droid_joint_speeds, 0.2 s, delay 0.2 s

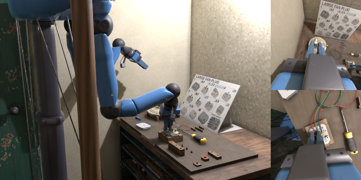R joints 0 0 105 19 -100 -73, 449 -142 87, 7 33 -94, 98 -22 0, 11. L joints 7 2 142 6 -95 -4, 514 250 348, 76 0 -65, 0 -100 0, 15. Torso joints 832. Base. Camera -318 -1448 638, 40 89 -23, 91 -41 -2

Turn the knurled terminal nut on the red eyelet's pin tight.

[-0.37, -0.21, 0.21, -0.69, 0.42, 2.22, 0.93, 0.00, 0.00, 0.01, 0.00, 0.00, 0.00, 0.84, 0.000, 0.000, 0.000, 0.00]
